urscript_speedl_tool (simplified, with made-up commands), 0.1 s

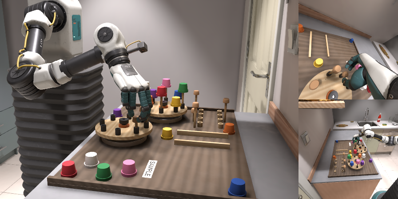R -33 250 763, 0 100 0, 62 0 -79, 32, tips 15 23 124, 24 70 125, 6 70 125, -10 41 63, -22 40 57. Base. Camera 350, 0 26 96, 100 0 0

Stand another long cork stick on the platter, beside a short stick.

speedl(in_tool([0.067, 0.001, -0.149, 0.00, 0.01, -0.13]), a=5)
rq_move(171)
set_thumb([0.000, 0.000, 0.000])
set_index([0.000, 0.000, 0.000])
set_middle([0.000, 0.000, 0.000])
set_ring([0.000, 0.000, 0.000])
set_little([0.000, 0.000, 0.000])
set_base([0.000, 0.000, 0.00])
